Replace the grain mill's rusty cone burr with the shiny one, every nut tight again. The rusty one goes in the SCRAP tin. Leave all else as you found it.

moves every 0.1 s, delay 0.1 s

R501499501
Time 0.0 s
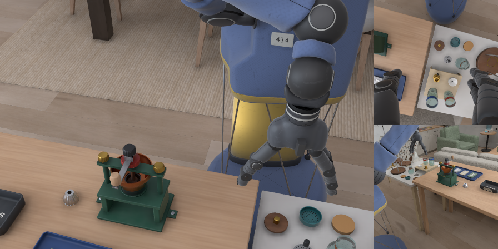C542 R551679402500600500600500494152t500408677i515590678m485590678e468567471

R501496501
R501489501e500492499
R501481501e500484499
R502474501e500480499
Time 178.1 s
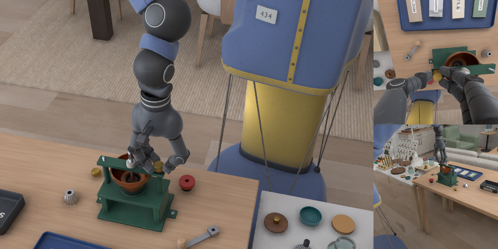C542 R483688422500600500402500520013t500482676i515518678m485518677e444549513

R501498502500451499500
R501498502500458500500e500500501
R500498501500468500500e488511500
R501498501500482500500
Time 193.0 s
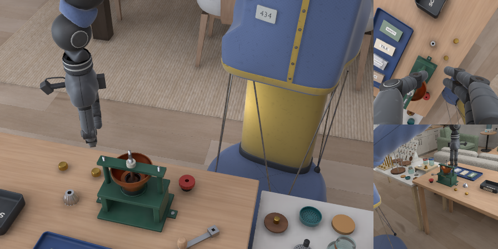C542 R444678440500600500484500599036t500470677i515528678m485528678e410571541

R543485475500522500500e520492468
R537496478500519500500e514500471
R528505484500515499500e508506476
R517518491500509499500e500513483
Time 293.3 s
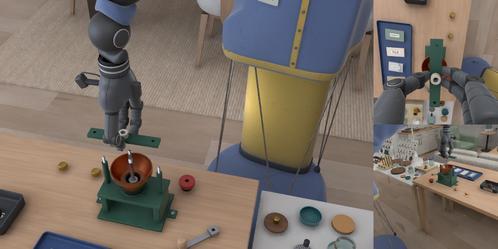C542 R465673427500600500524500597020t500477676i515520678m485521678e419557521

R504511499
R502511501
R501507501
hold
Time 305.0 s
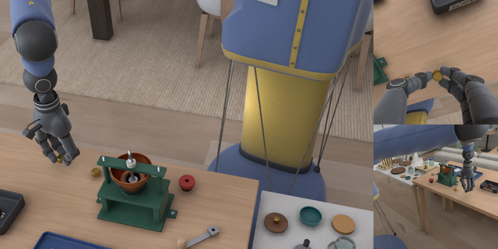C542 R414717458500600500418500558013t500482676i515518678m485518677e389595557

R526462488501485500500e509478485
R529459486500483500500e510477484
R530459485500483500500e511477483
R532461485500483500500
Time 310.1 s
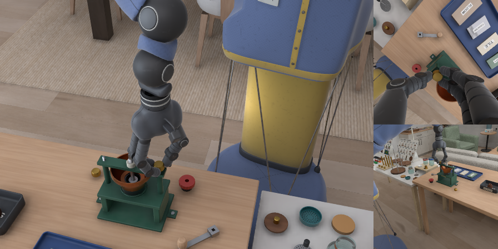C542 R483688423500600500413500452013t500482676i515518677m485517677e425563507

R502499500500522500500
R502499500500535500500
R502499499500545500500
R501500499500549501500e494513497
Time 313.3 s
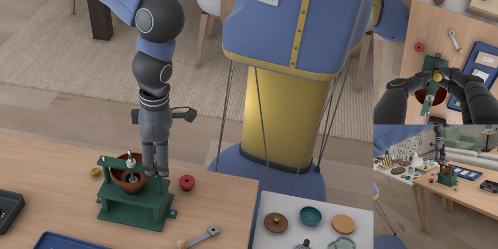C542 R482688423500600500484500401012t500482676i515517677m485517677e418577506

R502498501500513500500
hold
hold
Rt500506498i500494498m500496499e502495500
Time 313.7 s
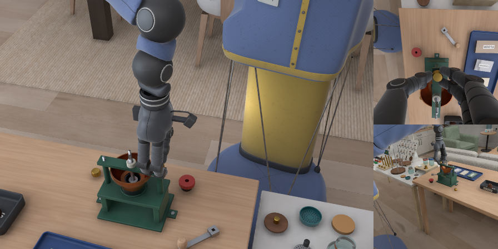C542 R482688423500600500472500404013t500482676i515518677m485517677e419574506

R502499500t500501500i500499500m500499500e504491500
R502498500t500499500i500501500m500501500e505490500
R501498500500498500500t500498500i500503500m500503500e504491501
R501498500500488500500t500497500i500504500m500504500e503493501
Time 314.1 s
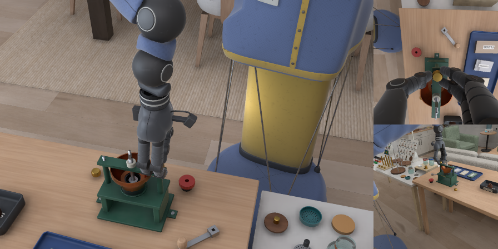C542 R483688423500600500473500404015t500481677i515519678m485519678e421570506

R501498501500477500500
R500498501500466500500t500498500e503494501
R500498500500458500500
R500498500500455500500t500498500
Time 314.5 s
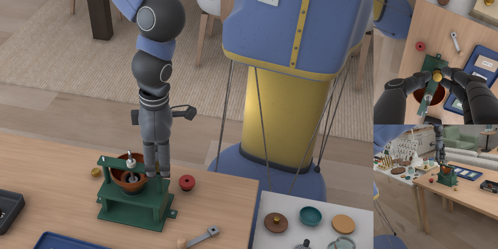C542 R482688423500600500521500402022t500478677i515522678m485522678e423565507

R500499500500455500500
R500499500500455500500t500498500i500501500m500501500
R500498500500454500500
R501498499500453500500
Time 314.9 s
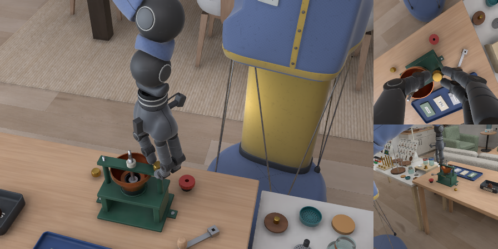C542 R482688423500600500572500431024t500476677i515523678m485522678e424564507

R501498499500453500500e506491500
R501499499500453500500
R501498499500452500500e507489500
R501498499500451500500
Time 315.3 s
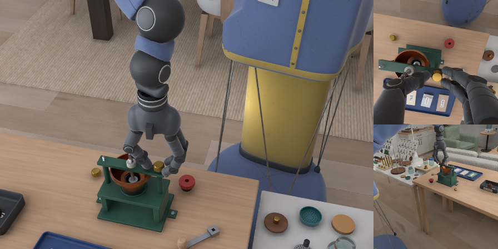C542 R481688422500600500600500504025t500476677i515523678m485523678e428558507

R502498499500450500500e509488499
R502499499500450500500
R502498499499450500500e509488500
R502499500499451500500
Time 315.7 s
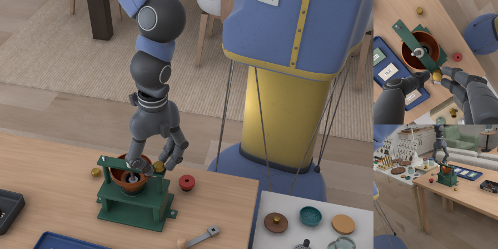C542 R482688421500600501576500564025t500476677i515523678m485523678e431554507

R503498500500451500500e511488499
R503499501500450500500
R503498501500450500500e512488499
R503498501500451500500
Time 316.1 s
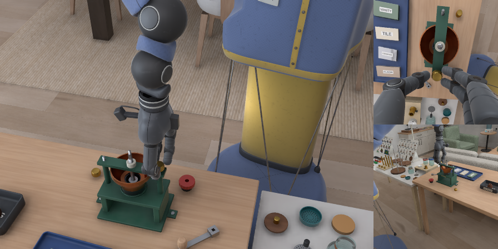C542 R482688421500600500512500599025t500476677i515523678m485523678e436548507

R503499501500451500500e513488498
R502499501500451499500
R502498501500450499500e513488499
R501498502500450500500
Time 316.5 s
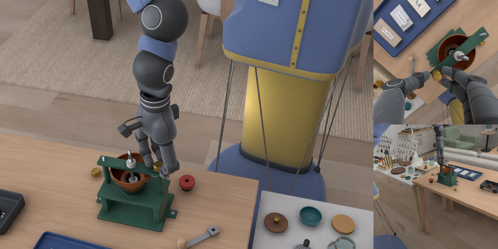C542 R483688422500600500442500582025t500476677i515523678m485523678e442542507

R502498502499450500500
R502499502500451500500e515489499
R501498502500451500500
R502498502500452500500
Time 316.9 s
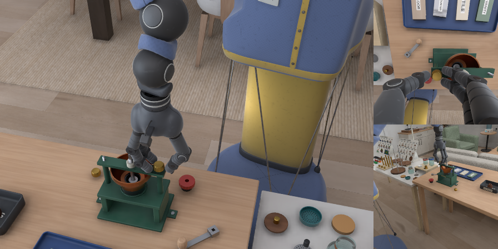C542 R483687422500600500401500510025t500476677i515523678m485523678e451534507

R501499502500455500500t500504500i500496500m500497500
R501499501500462500500t500505500m500496500e496503499
R501499501500471499500t500505500i500496500e481514500
R500500501500484499500t500504500i500501500m500496500e480516500
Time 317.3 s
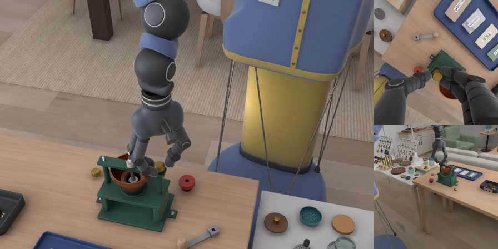C542 R483687423500600500411500455018t500480677i515521678m485520678e450535507

R501500501500496500500t500501499i500499499m500499500e484514499
R503499500500510501500t500505498i500496499m500498499e478521498
R502499500500522501500t500507497i500494498m500496498e467533498
R501499499500535500500t500507497i500493498m500495498e457547498
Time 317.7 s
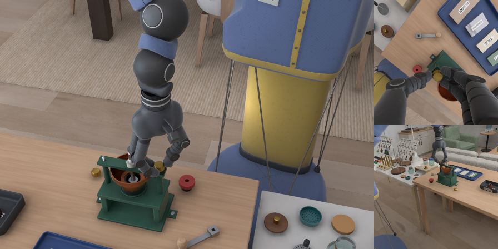C542 R483688423500600500408500460016t500481676i515520678m485520678e444539507

R501498499500545500500t500508497i500493498m500493498e465542498
R501498499500549500500i500493498m500493498
R502498499500550501500t500509497m500494498
R502498499500550501500t500510496i500493498m500493498e492514496
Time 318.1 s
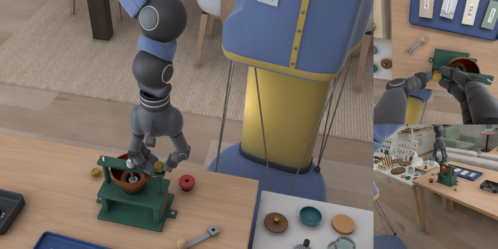C542 R483688422500600500403500525014t500482676i515518677m485518677e431555507

R501498499500550500500
R500498500500549500500
R500498500500549500500e494513498
R500498500501550501500
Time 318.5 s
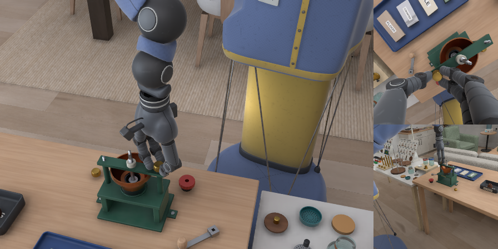C542 R483688421500600500454500589013t500482676i515518678m485518677e426562506

R500498500501550501500
R500498500500548500500e492513499
R500498501500545500500e497503501
R500498501500544500500
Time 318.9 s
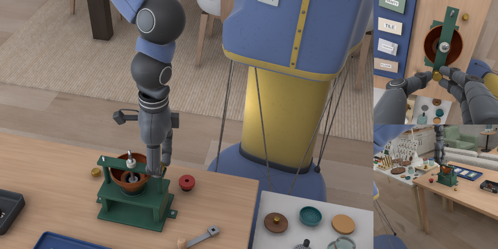C542 R482688421500600500524500597013t500482676i515518678m485518677e424565506

R500498501500546501500e495509499
R500499502500549501500
R501498502500549501500e494511499
R501498502500548500500
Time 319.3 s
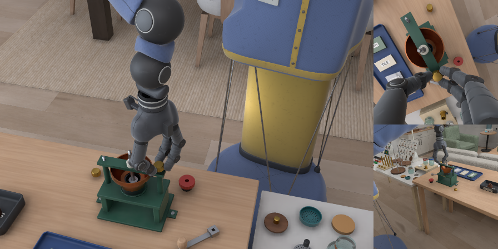C542 R482688422500600500577500564013t500482676i515518678m485517677e422568506

R501498502500547500500e494512500
R501498502500547500500
R502498502500548500500e495511499
R502498502500547500500
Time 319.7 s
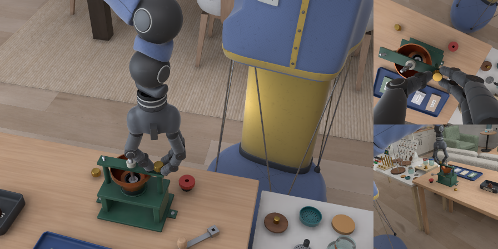C542 R481688422500600500599500489013t500482676i515518678m485517677e419574506

R502498502500547500500e496510499
R502498502500548500500
R503498502501548500500
R503498501501547500500e497510498
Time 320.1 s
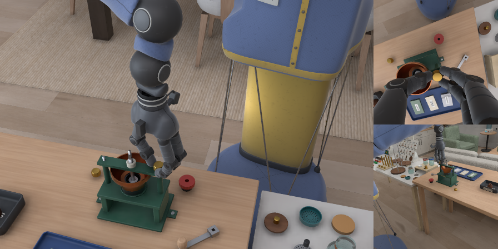C542 R482688423500600500568500427013t500482676i515518678m485518677e417578506

R503498501500547500500
R503498501500546501500e497509499
R503498501500544500500e499505499
R503498501500539500500e504491500
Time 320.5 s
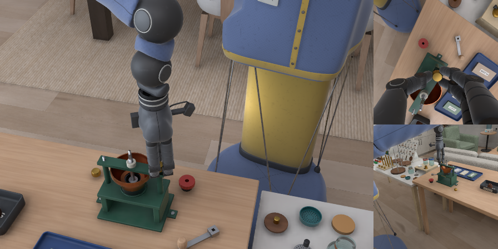C542 R482688423500600500506500400013t500482676i515518678m485518677e416581506

R503498500500532500500e509477502
R502498500500521500500e508481501
hold
hold
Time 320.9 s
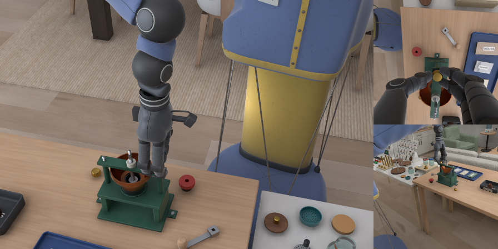C542 R482688423500600500474500403013t500482676i515518678m485518677e419574506

R502498501500500500500
hold
Rt500508497m500492497
Rt500504499i500497499m500496499e501498500
Rt500499500i500501500m500501500e503494501
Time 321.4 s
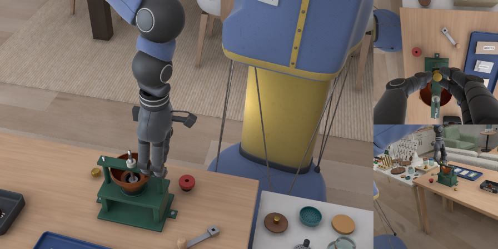C542 R482688423500600500474500403013t500482676i515518678m485518677e419573506

R502498500500499500500t500498500i500502500m500502500e504492501
R501497500t500497500i500503500m500503500e504491501
R501497501500493500500t500497500i500503500m500503500e504491501
R500497501500482500500
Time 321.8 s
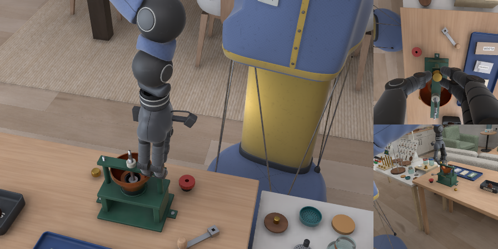C542 R483687423500600500476500403019t500479676i515520678m485521678e422568507

R500498501500470500500
R500498500499460500500e503493501
R500499500499456500500t500499500i500501500m500501500
R500499500500456500500t500498500e501499500
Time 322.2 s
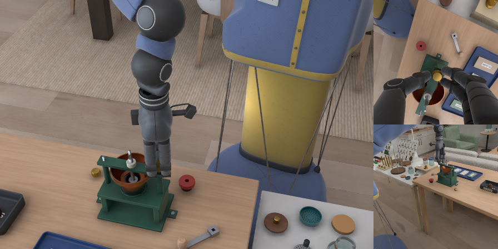C542 R482687423500600500517500401022t500477676i515522678m485522678e423566507

R500499500500456500500
R500498500500454500500
R501498500500451500500e507490499
R501498499500451500500
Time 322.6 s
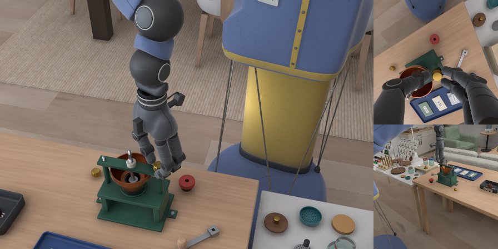C542 R482687423500600500575500433025t500476676i515523678m485523678e424564508

R501498499500450500500e508490499
R501499499500451500500
R501498499499451500500e508489499
R502499499499451500500
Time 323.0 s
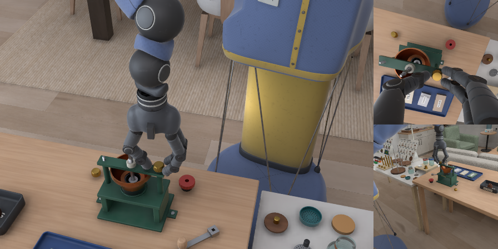C542 R482687422500600500600500502025t500476676i515523678m485523678e428558507

R502498499500451500500e510488498
R502499500500451500500
R502499500500451500500e510489499
R503498500500450500500
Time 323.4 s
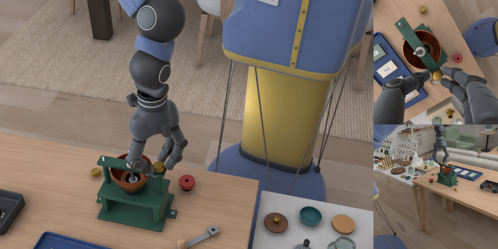C542 R482687422500600500572500569025t500476676i515523678m485523678e432553507

R503498500499450500500e512488499
R502499500499451500500
R503498501500451500500
R503499501500451500500e513488498
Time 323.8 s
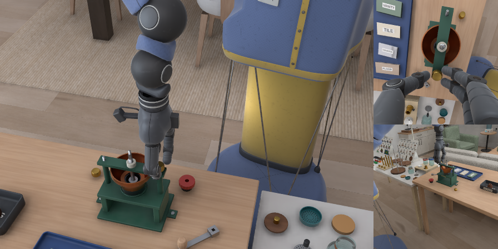C542 R482687421500600500497500600025t500476676i515523678m485523678e439546507

R502498501500451500500
R502498502500451500500
R502499502500451500500e513488499
R502498501500451499500
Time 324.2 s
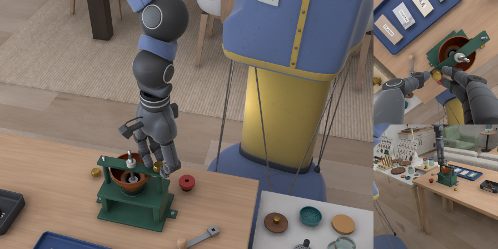C542 R483687422500600500437499578025t500476676i515523678m485523678e443541507

R502498501500451499500e515488499
R501499502499451500500
R502499502499451500500
R502499502500453500500t500501500i500498500m500498500
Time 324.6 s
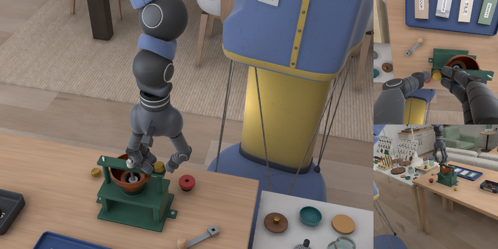C542 R483687422500600500401500515025t500476676i515523678m485523678e451535507

R501499502500460500500t500504500i500495500m500495500e499502498
R501499502500469500500e484513500
R500500502500482500500t500504500i500499500m500495500e480516500
R500500501t500504501i500501500m500501500e485514498
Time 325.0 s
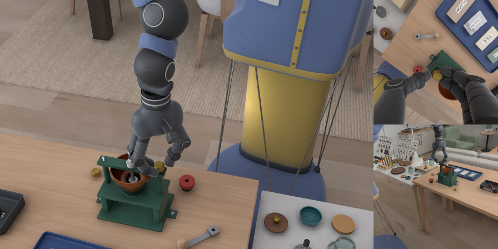C542 R483687423500600500410500456019t500478676i515521678m485520678e451534507

R502500500500507500500t500501499i500497499m500498499e479520498
R503499500500520500500t500504498i500494498m500496498e469531498
R502499499500533500500e458546498
R501499499500544500500t500504498i500494498m500494498e463545497
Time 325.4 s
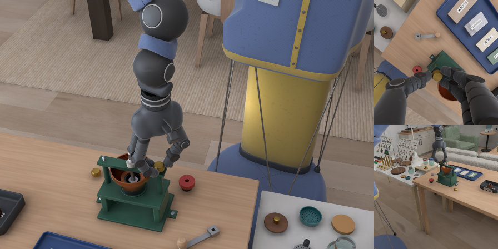C542 R483688423500600500407500463017t500480676i515520678m485520678e441542507

R501499499500549500500t500505498i500493498m500493498
R502498499501550501500t500507497
R502498499501550501500t500509497i500494498m500494498
R502499499500550500500t500509497i500493498m500493498e491515498
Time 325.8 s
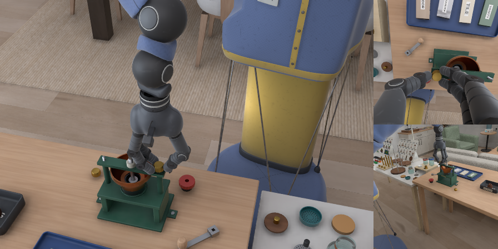C542 R483688422500600500408500540015t500480675i515518678m485518678e429558506

R501498499500550500500m500492497
R500498500500549500500
R500499500500549501500i500492497e492514498
R500499500500550501500
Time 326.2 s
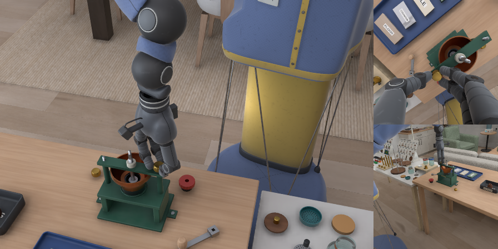C542 R483688421500600500451500587015t500481676i515518678m485518677e426562506

R500498500500549500500
R500498500500546500500e497505500
R500498500500545501500
R501498501500546501500e497506499
